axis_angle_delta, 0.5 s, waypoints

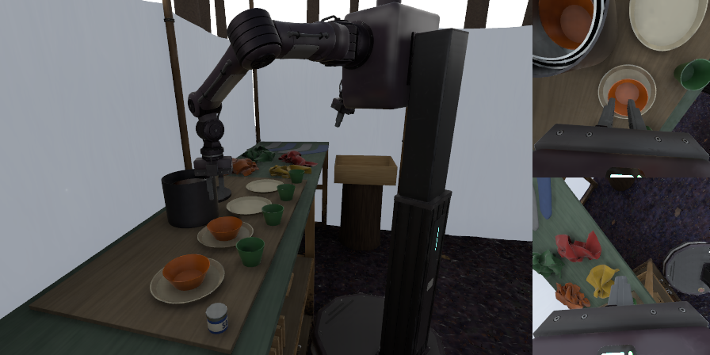R 438 -296 1066, 31 0 -95, -95 -1 -31, 0. L 306 505 945, 0 0 -100, -62 -78 0, 22. Base. Camera -447 923 1266, 73 -61 -30, -65 -76 -4

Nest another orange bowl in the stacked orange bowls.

right position: 0.0 0.0 0.0
left position: -3.2 0.0 -6.8; rotation: -0.02 -0.01 1.00 2.6
base: 0.0 0.0 0.0
